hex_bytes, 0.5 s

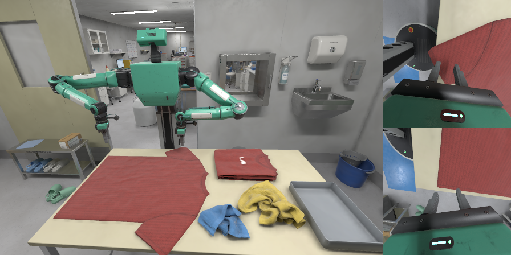R -563 519 990, 1 100 0, 25 0 -97, 45. L -85 605 1062, 0 100 -1, -8 -1 -100, 35. Base. Camera 679, -2 42 91, 100 4 0

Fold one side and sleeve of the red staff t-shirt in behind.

73B723AA680B7FBB91B3F7FC7F584B800800800AFA800800800
